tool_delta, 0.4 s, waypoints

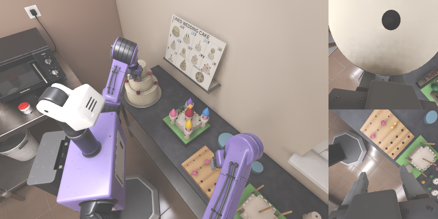R 207 653 240, 1 99 14, 100 -1 -1, 67. L -200 841 917, 4 98 17, 97 0 -25, 29. Base. Camera 1073, -1 79 61, 100 2 0

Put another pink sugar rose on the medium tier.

R500500500 L500500500500500500511
